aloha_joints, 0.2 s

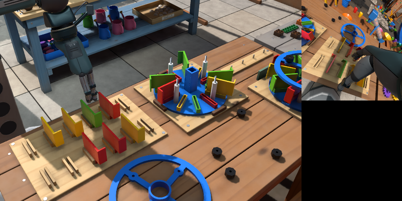R joints 92 34 117 9 15, 65 -482 157, 16 26 -95, -24 -93 -30, 96, tips 15 -10 124, 21 104 125, 4 104 125. Torso joints 724. Base. Camera -272 -1136 680, 51 58 -64, 75 -66 0
[1.607, 0.598, 2.035, 0.155, 0.255, 1.00, 0.015, -0.010, 0.124, 0.021, 0.104, 0.125, 0.004, 0.104, 0.125, 0.724, 0.000, 0.000, 0.000]

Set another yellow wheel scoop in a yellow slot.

[1.606, 0.598, 2.034, 0.155, 0.256, 1.00, 0.016, -0.010, 0.124, 0.021, 0.104, 0.125, 0.004, 0.104, 0.125, 0.724, -0.053, -0.001, 0.058]
